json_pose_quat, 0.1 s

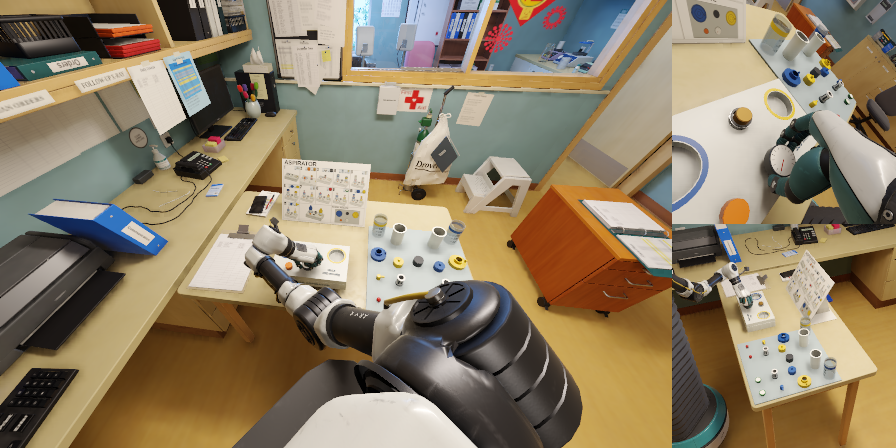R 484 -312 855, 0 -1 -100, -46 -89 1, 36, tips 14 21 124, 24 72 125, 5 72 125, -10 43 56, -22 41 51. Base. Head -43 45. Camera 53 -58 1561, 52 -48 -71, -68 -73 0
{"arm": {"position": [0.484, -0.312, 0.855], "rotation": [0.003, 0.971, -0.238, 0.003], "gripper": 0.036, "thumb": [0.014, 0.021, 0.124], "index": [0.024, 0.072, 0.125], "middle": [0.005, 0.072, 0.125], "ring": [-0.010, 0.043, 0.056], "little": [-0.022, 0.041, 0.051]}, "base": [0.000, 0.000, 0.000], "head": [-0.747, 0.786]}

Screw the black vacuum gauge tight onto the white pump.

{"arm": {"position": [0.483, -0.313, 0.855], "rotation": [0.003, 0.971, -0.237, 0.001], "gripper": 0.022, "thumb": [0.016, 0.035, 0.122], "index": [0.023, 0.065, 0.124], "middle": [0.006, 0.066, 0.124], "little": [-0.021, 0.041, 0.052]}}
